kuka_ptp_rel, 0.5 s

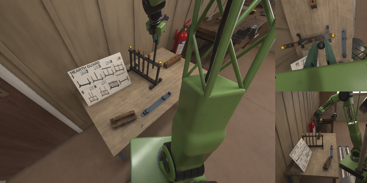R joints -7 15 113 -22 43 70, 720 17 1130, 21 -24 -95, -74 -68 0, 21. Torso joints 573. Base. Camera 15 190 1487, 62 -4 -78, -6 -100 0

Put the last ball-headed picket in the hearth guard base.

PTP_REL {A1 0.43, A2 5.33, A3 6.20, A4 -5.23, A5 -10.53, A6 6.72}
GRIP(0.0)
